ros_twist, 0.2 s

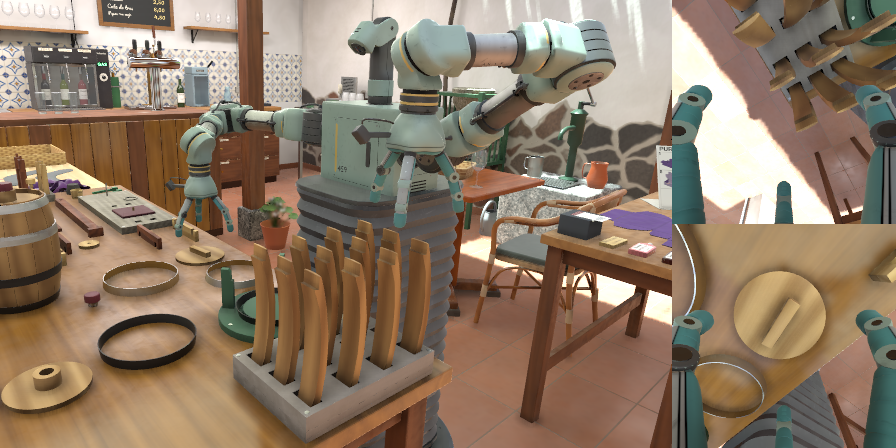R 345 -371 95, -1 0 -100, -98 -20 0, 142, tips 0 -80 146, 71 41 146, -70 41 146. L 351 404 333, 0 0 -100, 0 -100 0, 142, tips 0 82 147, 71 -41 147, -71 -41 147. Base. Camera 966 925 545, -63 -72 -30, -76 65 3

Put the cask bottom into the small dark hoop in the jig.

right_twist: {linear: {x: 0.003, y: -0.009, z: -0.013}, angular: {x: 0.00, y: 0.02, z: 0.04}}
right_gripper: {position: 0.131}
right_thumb: {thumb_x: 0.000, thumb_y: 0.010, thumb_z: 0.005}
right_index: {index_x: -0.039, index_y: -0.019, index_z: -0.002}
right_middle: {middle_x: 0.033, middle_y: -0.022, middle_z: -0.001}
left_twist: {linear: {x: 0.000, y: -0.002, z: 0.001}, angular: {x: 0.00, y: 0.00, z: 0.00}}
left_gripper: {position: 0.142}
left_thumb: {thumb_x: 0.000, thumb_y: 0.000, thumb_z: 0.000}
left_index: {index_x: 0.000, index_y: 0.000, index_z: 0.000}
left_middle: {middle_x: 0.000, middle_y: 0.000, middle_z: 0.000}
cmd_vel: {linear: {x: 0.000, y: 0.000}, angular: {z: 0.00}}
